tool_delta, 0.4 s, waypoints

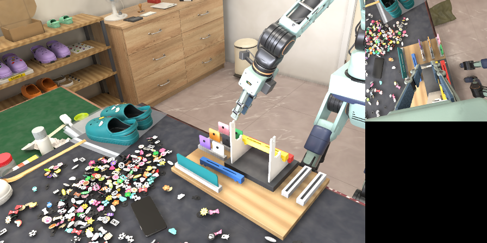R 128 530 855, -30 90 30, 71 0 71, 33. Base. Camera 771, -6 54 84, 99 11 0

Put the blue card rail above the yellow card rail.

R529450563501472498500 B500500500
